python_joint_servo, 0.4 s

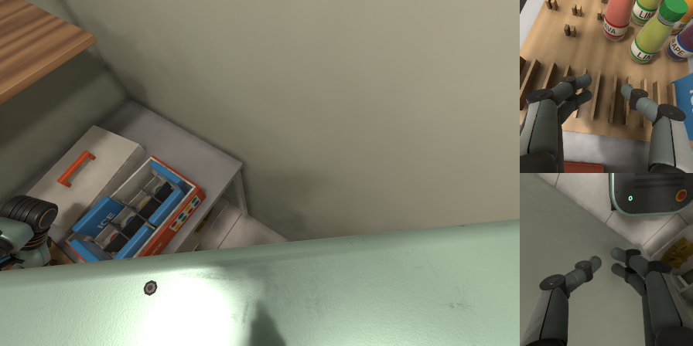R joints -43 0 110 0 -58 -90, 183 -237 694, 15 0 -99, -1 100 0, 12, tips 0 -15 146, 12 14 147, -12 14 147. L joints -30 61 101 35 -106 -111, 172 597 873, -55 45 -71, 56 82 9, 37, tips 0 28 145, 12 -27 146, -12 -27 146. Torso joints 785. Base. Camera 112 -4 1525, 44 -4 -90, -10 -100 0
right.servo_j([-0.758, 0.006, 1.913, 0.008, -1.006, -1.576])
right.gripper.move(0.012)
right.move_thumb(0.000, -0.015, 0.146)
right.move_index(0.012, 0.014, 0.147)
right.move_middle(-0.012, 0.014, 0.147)
left.servo_j([-0.515, 1.056, 1.760, 0.606, -1.856, -1.931])
left.gripper.move(0.037)
left.move_thumb(0.000, 0.028, 0.145)
left.move_index(0.012, -0.027, 0.146)
left.move_middle(-0.012, -0.027, 0.146)
torso.move(0.785)
base.move(0.000, 0.000, 0.000)

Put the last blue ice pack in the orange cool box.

right.servo_j([-0.756, 0.005, 1.910, 0.008, -1.004, -1.576])
left.servo_j([-0.478, 1.074, 1.722, 0.614, -1.862, -1.979])
left.gripper.move(0.038)
